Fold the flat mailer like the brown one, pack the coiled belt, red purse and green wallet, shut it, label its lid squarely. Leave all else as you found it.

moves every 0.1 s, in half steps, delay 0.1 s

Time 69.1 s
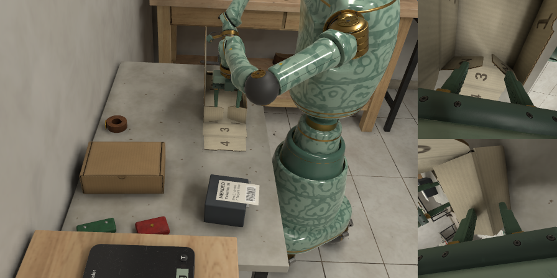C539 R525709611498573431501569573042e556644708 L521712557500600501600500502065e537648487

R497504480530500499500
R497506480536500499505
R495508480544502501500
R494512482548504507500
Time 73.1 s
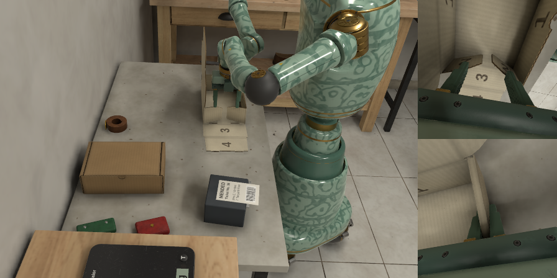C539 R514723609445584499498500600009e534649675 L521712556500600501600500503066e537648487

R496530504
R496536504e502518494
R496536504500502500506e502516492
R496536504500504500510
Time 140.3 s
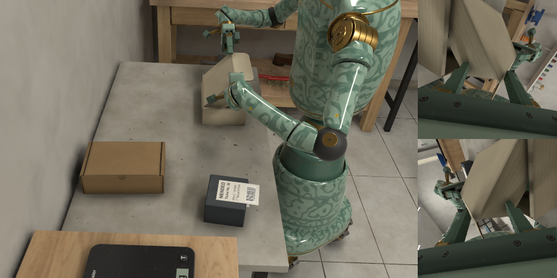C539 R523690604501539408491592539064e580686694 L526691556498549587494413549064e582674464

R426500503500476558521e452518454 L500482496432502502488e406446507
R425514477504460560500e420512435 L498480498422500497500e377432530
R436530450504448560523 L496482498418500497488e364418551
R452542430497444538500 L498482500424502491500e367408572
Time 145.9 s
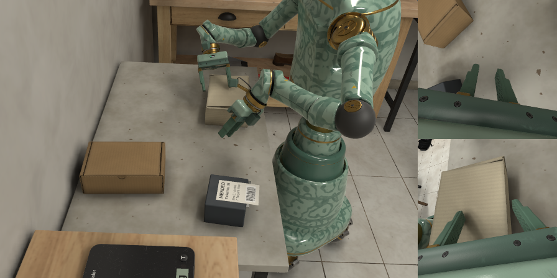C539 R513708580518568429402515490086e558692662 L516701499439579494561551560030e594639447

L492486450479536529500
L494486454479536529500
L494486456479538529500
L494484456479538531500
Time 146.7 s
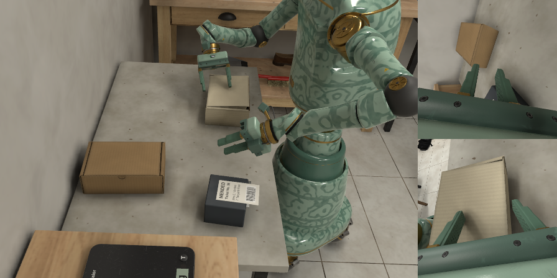C539 R513708580518568429402515490086e558692662 L515696479414549515550586505030e613625446

L499488478487522520500
L499490480487522518500
L498494488492516512500
hold
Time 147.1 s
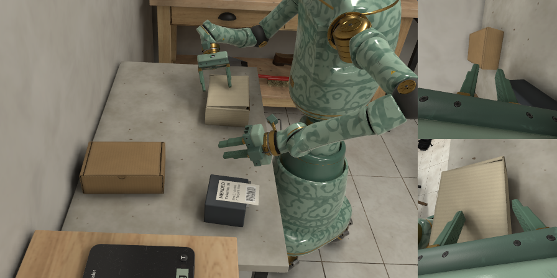C539 R513708580518568429402515490086e558692662 L515694473412540525539591489030e617627447

hold
L500498502
L500500502500500500503
R498510502 L501502518500502494500
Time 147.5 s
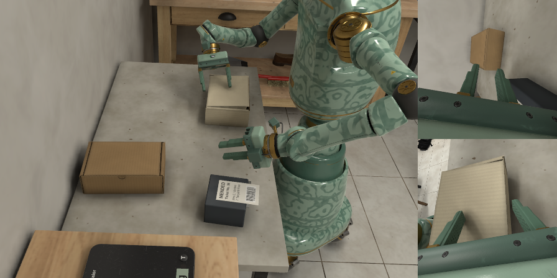C539 R513708580518568429402515490086e558692662 L515694473412540526538592488030e617626447

R494502502 L504504544504502486505
R494490504 L508504560507504480500
R494474510 L510506568507506478500
R496464512 L512508570507506478500
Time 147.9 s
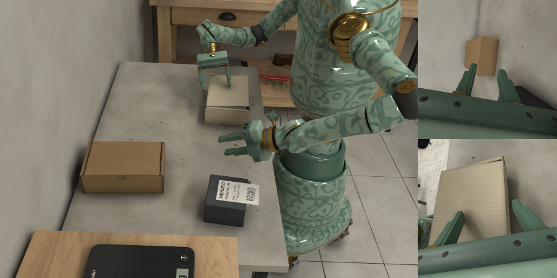C539 R512707581517570430401514490085e556691663 L516695483418548530548587491038e614625447

R505472524502502508488 L514508573507504476505
R520490545507506518500e533510541 L513508575507504476500
R532502559511510526500 L513508577507506476500
R536504565511512528489 L515508577507506474505
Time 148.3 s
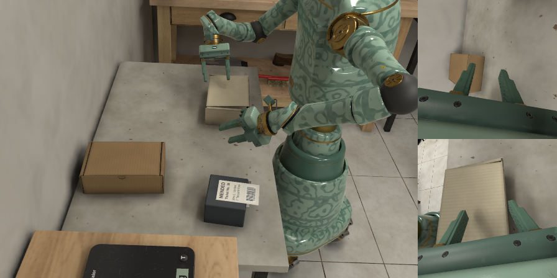C539 R514703588507574433400504494073e562692672 L518696500428559536561579493043e605623446

R538504567511512530500 L515510579509506474500
R538506567513510530489 L515512579509506474500e490590502
R541508575515512533500e596506553 L519524585511506468500e495644516
R545514586517514537500e626502552 L521542593513508462500e483666535
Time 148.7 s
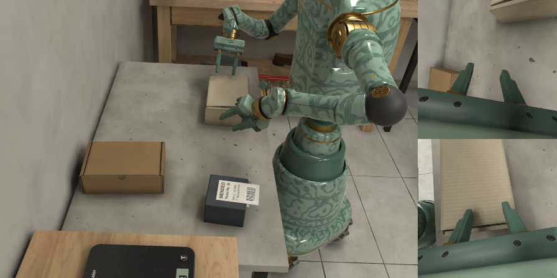C539 R522703604483578440402480502051e580693685 L520699517441569542575566496048e602644447

R536544563513512530500e627506526 L519558595513510462500e462646551
R517580525507506516500e604516490 L517572589513510462500
R506578496504502506500e563520472 L511570572511508468500
R500546486e525514477 L508552554507506480500
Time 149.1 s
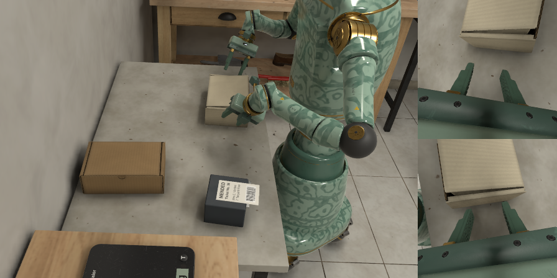C539 R529715614465578448408462507051e602696686 L524713537465577553590543497048e594670459

R500520488e506510486 L507534538
L503520524500500498500
L502510512
hold
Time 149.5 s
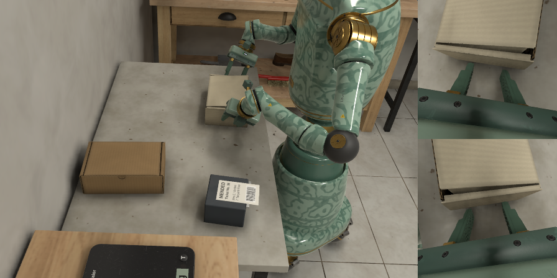C539 R529719612464578448408462507051e603697684 L525720545471578555593537496048e591677464

hold
R502500500
L502500500
R500500498 L502500502
R500500494 L502500506
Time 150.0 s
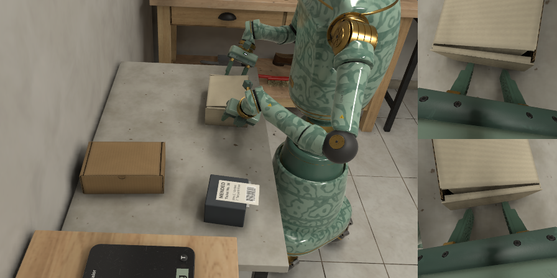C539 R529719612464578448408462507051e603697684 L525720545471578555593537496048e591677464

R500500490 L500498510
R500500490 L500498512
R498498490498500498500 L500498510500500498500
R498492492498500492500 L500492508500500492500
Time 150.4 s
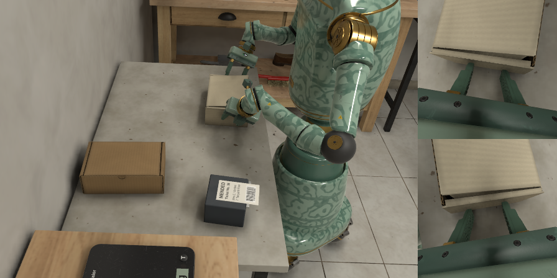C539 R529719610465578449408462506051e602698683 L525720546471579554593537495048e590678465

R496486492496500486500 L498484508500500486503
R490478494495500476500 L494478510501500476503
R486474494495500464500e416488503 L488474510501500464500
R480470493496500456500e400478505 L480470509502500456500
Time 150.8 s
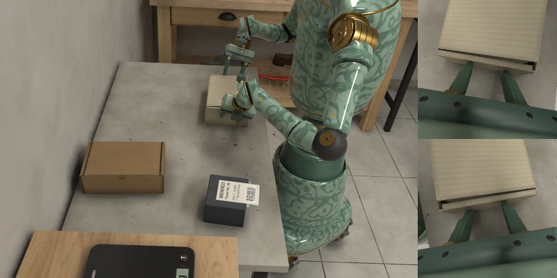C539 R527716610476582448403476507051e594697684 L523717547482583553597524496051e584676465

R476466493494500450500e392466506 L476466509500500450500
R472466495494500446500e394456504 L472466511498500446500
R468468497494500448500e404454499 L470468511498498446500
R466474501496500452500e418456493 L468472507498498450500
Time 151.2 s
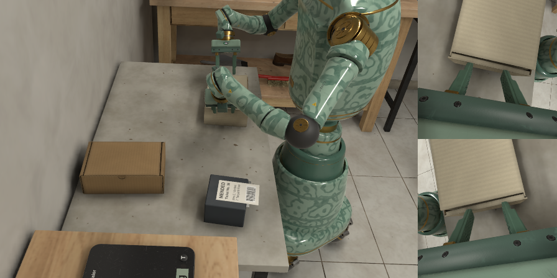C539 R520709610512583446402518507051e566687685 L517710548519583552598480497051e561669474

R468478503496500456500e430460490 L468476503500500456500
R474482501497502464500e446468486 L472482503499500466500
R480488501499502474500 L480490501499500476500
R492494502498500488500 L492494500498500488500
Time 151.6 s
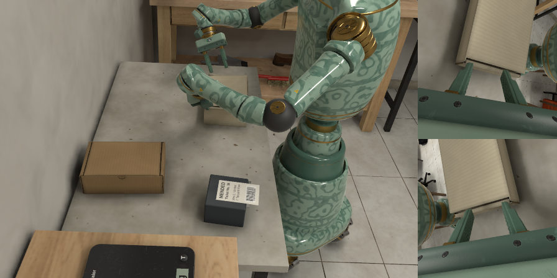C539 R514705610534575444411545507051e554680682 L510706548541575552589454498051e549664482

hold
R502500500500500500500
hold
L500500500
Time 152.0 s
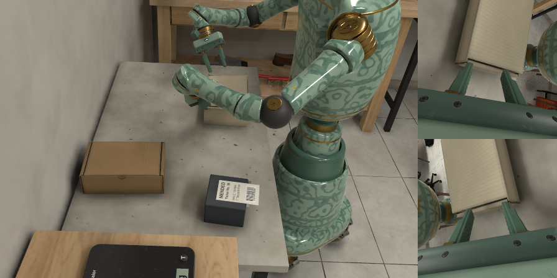C539 R514705610535575443412547507051e553679682 L510706548542575552588453498051e549664483

hold
hold
R506502506500500508500 L504502494500500508500
R514508512501500520500 L510508486501500520500
R524514515503500532500 L521514483503500532500
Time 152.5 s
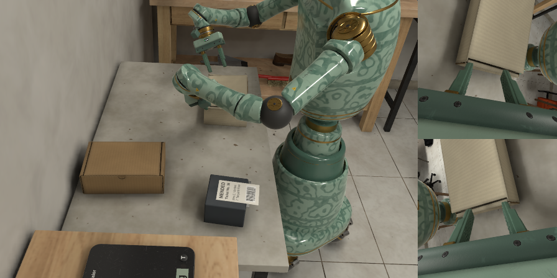C539 R515706611532576444410543507051e556681684 L510707548538577552590457498051e552665480

R530518515503500542500 L527520483503500542500
R530524511502500548500e582542513 L528524487502500546500
R530526501502500548500e588548499 L530526495504500548500
R528526495504500548500e594548489 L530528499504500548500
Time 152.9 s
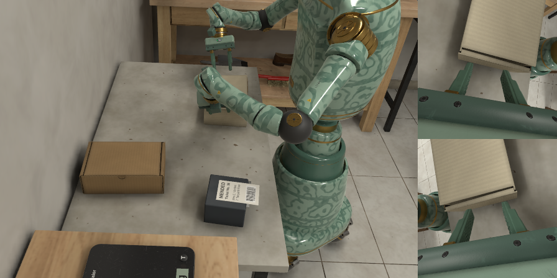C539 R521710614505583445401511507051e574689687 L516711544512584553599488497051e568671470

R528528495504500548500 L528530499502500548500
R524530495502500548500 L524530503502500548500
R520532493502502548500 L522532505504500546500e586528489
R512524490503502536500 L516524507503500534500
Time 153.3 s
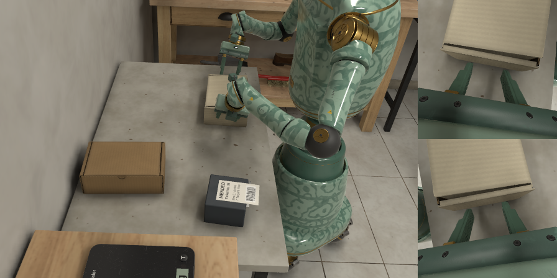C539 R526716613478582447403478507051e592696684 L522717545484583554598521496051e582675465

R506510486503500518500 L508512512501500518500
R501504484 L501504516
R498502486 L500502514
R500500486 L504500514
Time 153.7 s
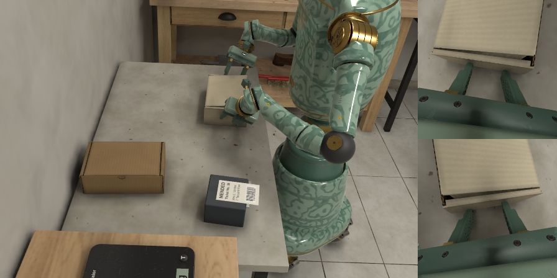C539 R527719611464578449408462506051e603700679 L524720547471578555593538495051e590679466

L504498514
hold
hold
R500494486494500496500 L502496514504500494500
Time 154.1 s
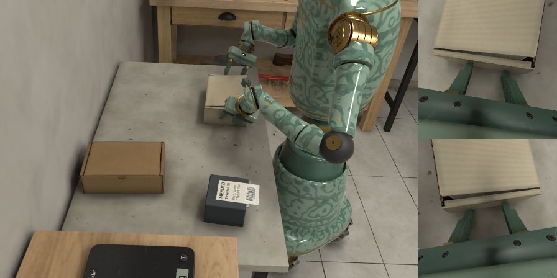C539 R528719611464579450408462506051e603700679 L524720547471579554593538495051e590679466

R498490486494500490500 L502490514502500490500
R496488486494500486500 L500488514502500486500
R494488488493500482500e460502495 L495486516505500482500
R492484488493500478500e452498496 L495484516505500478500
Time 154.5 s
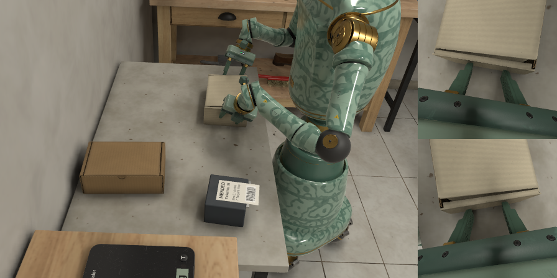C539 R527718610470581450405468506051e596699679 L523718547476581553595531495051e585678466

R492482488495500478500e444494502 L495482516503500476500
R492482488495500476500e442490504 L493482516503500474500
R492484488493500476500 L493484516505500476500
R494488488 L496488514504500486500
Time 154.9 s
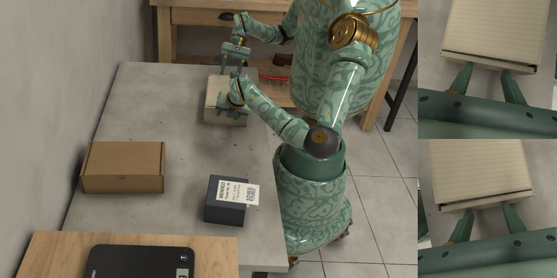C539 R525714611483584449401484507051e584696681 L521715547490585552599514495051e576675468

hold
R502498488496500498500
L504498514
L504498512
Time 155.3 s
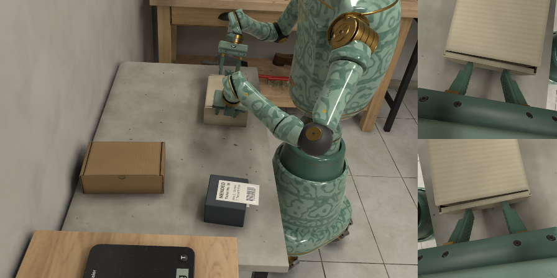C539 R524713611486585449401488507051e583696681 L520714547493585552599511495051e575675468

R502498498 L502498504
R510494506500502496469 L504494494498500496469
R530482509526502489500 L526482487470498493500
R552468508555502482460 L551470484442498490466
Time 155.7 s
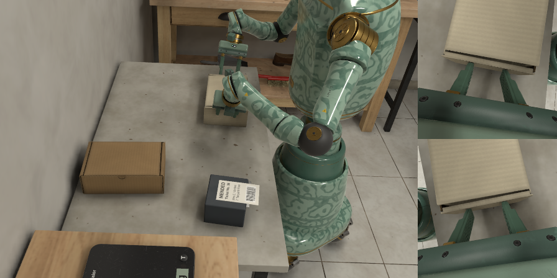C539 R526712611488586451401491507025e578693684 L521713546495587549600509495021e572672468

R556474500567502482500 L554474492432498492500
R548486492561502484500 L548484504438498494500
R526498489538502489500 L528494511462498497500e432482548
R506506488e469488473 L510504514e471502531
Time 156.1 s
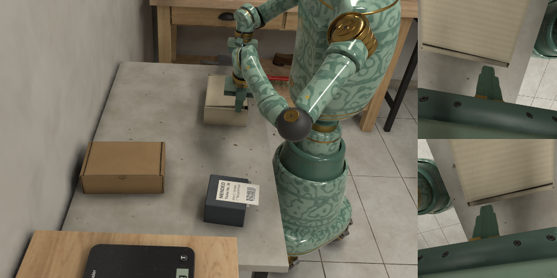C539 R536708610498600492400498506000e550677680 L532709546500600508600501495000e555665476

R500504486e495506480 L503504516496500500500e485504520
R500500486500500500500 L502500512
R500496494 L502496508
R500490496 L502490504
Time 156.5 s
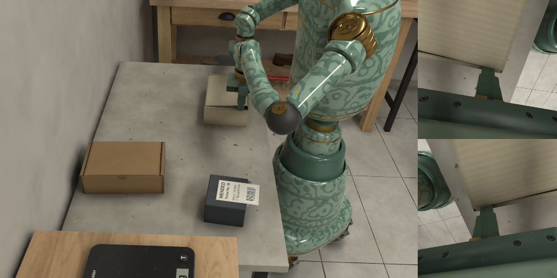C539 R537709607499600495400499507000e548677678 L533710549500600505600500496000e553665479

R500484496 L500484504
R498478498 L500478504
R496470498 L498470504
R492462498 L494462504
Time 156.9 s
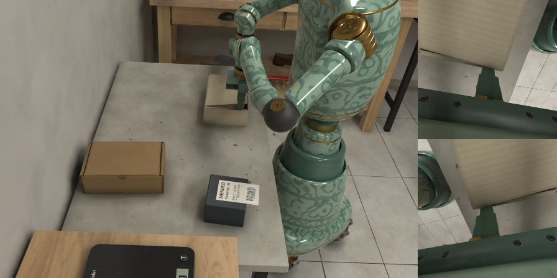C539 R536705608499600496400499507000e545673678 L533706549500600504600500496000e551661478

R488454498 L488454506
R484452497e474464499 L486452506
R490468498 L492468506
L498488504
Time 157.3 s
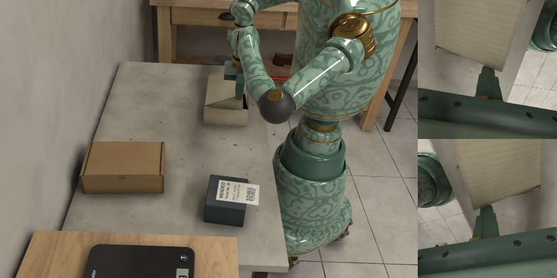C539 R533696608499600495400499507000e539665678 L529697549500600504600500496000e547655479

hold
hold
L502498504
R498496498 L500494504
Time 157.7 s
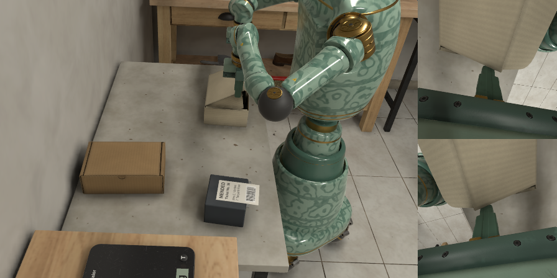C539 R533695608499600495400499507000e539665678 L529696549500600504600500496000e547655479

R490484498 L492482506
R480470499 L482468505
R468458499e478450503 L470456507e484476511
R456450500e476446503 L456450508
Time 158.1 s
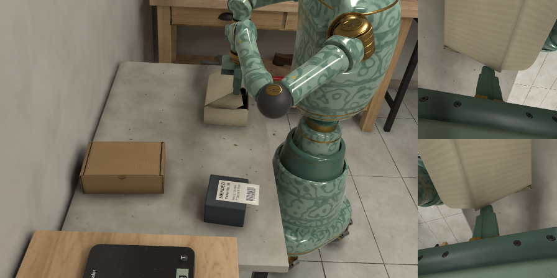C539 R530691608499600495400499507000e536659678 L526692549500600504600500496000e544650480

R444452502e482460497 L446452508
R436458502 L438456508
R430464502e486466496 L432464510
R426474501 L428474510
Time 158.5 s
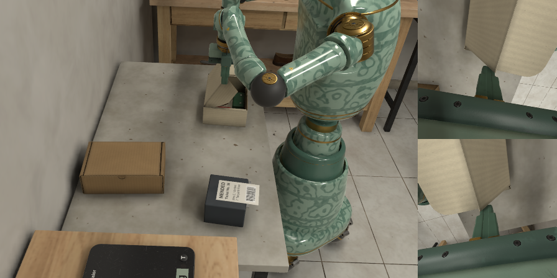C539 R517681609499600495400500507000e532650678 L513682550501600504600500496000e539644485

R424482501 L426482511
R428492500 L430494510
R436502500 L438502510
R448506498 L450506510e489516534
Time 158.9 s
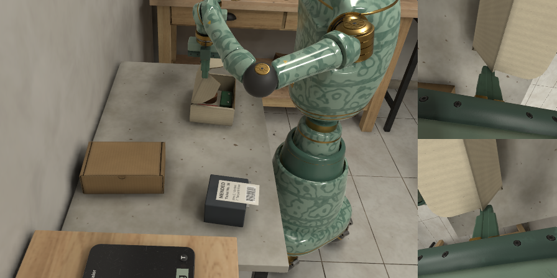C539 R501679610500600496400500507000e530649674 L497680551501600504600499496000e535643492

R462506499 L464506509
R476504497 L478506507504500500500
R490502496 L490502506
hold
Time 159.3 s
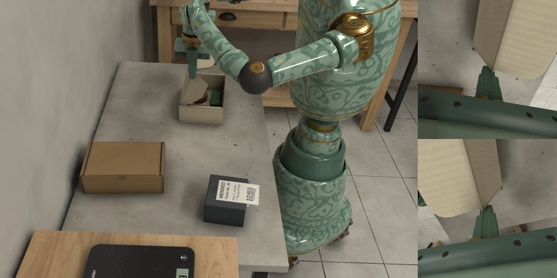C539 R494681611499600496400500507000e530650671 L490682551501600505600499496000e534645496

R500500496
hold
R500500498 L502498504
R502498508 L500496494
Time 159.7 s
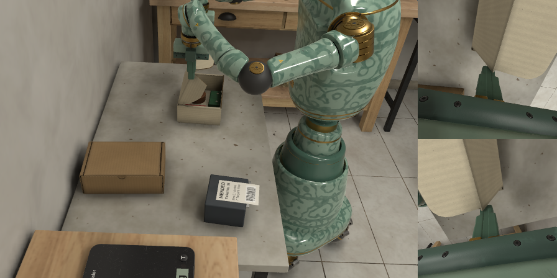C539 R494681611499600495400499507000e530650671 L489682551501600505600500496000e534646496

R503494524 L499494480
R504490544 L497490458
R508488556498506502500 L500488446502494496510
R524498557496530506500 L505492460513470482500
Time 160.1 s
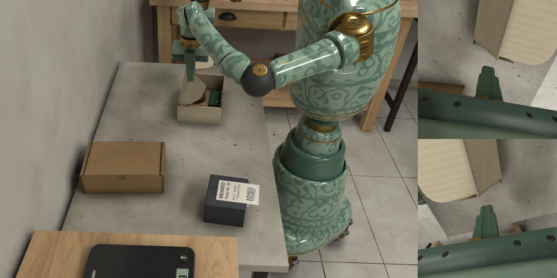C539 R494679619498600494400499509000e533649679 L489680543502600506600498498002e536644490

R538510551492554510500 L513498480523446467515
R545516544488564512500 L514498488527438461500e513502476
R551520532488564512500 L512498490529436461509
R560526512490564512500 L512500490527436459500
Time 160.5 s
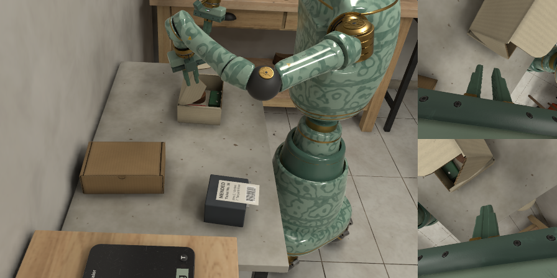C539 R504683629485598490415493552000e544652695 L491680540520593531587469538026e539644485

R568534494490566512500 L510498492527436457508
R573538482488564512500 L506498496526440455500
R569538472488564512500 L504498500524442453508
R558536454488566510500 L502498504522442449500
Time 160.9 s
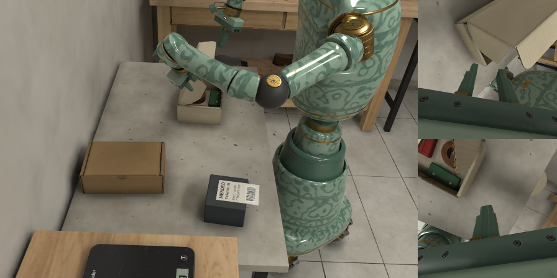C539 R519691625470595492451492587000e550655699 L493680539527575560545435561042e544647479

R542532435488564510500e450526430 L502500506522446447509
R527530417490562512500e431522398 L498500506522448447500
R513528402490556510500e424510375 L496500506522446445508e526544489
R494524396492542508500e438504372 L496500508522446445500e536566493
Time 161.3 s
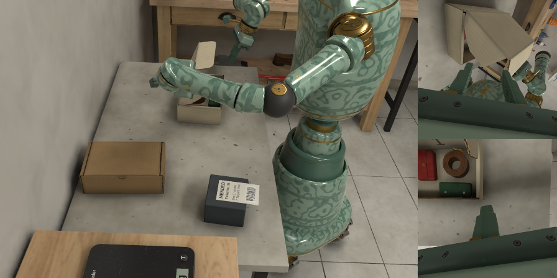C539 R525698608460592500496498600000e536659678 L492680540523552582487418555059e548653476

R481520401496526504500e460508387 L496502506520450447504e540568493
R477514419 L496500504517458457500e536552493
R480510441 L496500504513468468500e530538495
R487504470 L498498504507484484500
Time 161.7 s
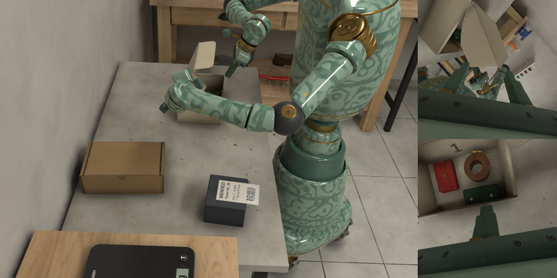C539 R521702589459591504507499600000e530661658 L491680541508534594445423533063e556665475

L502498502502496496500
R500498502498500500500
hold
R498500500 L500500500
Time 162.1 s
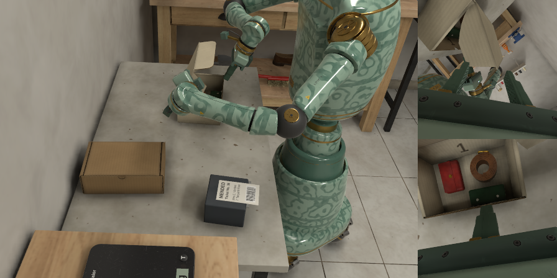C539 R520702588459591503507500600000e530661657 L491680541507533594443424531063e557665474

R482506497
R468516497
R466536499
R468554501
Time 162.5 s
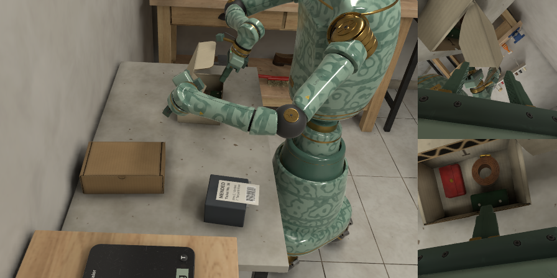C539 R515706588459591503507499600000e532666658 L491681541507533594443424531063e557665475

R474558501498500502500
R480554501
R482548501
R484540501
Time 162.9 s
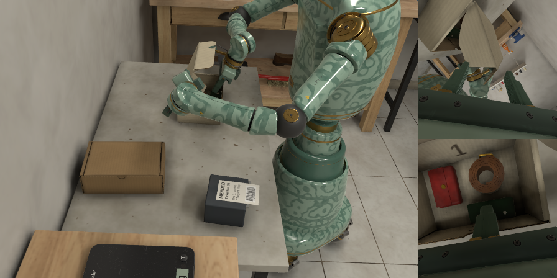C539 R509719588459591503507500600000e537673659 L491681541507533594443424531063e557665475

R490526502
R496516502
R500510502
R498510502
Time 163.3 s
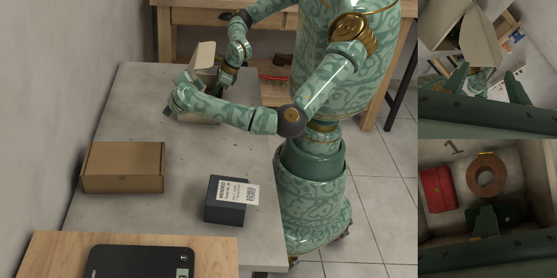C539 R508722588458591503507500600000e538674659 L491680541507533594443424531063e557665475

R494510502
R486508502500500502500
R480508503502500504500
R480508503502500506500
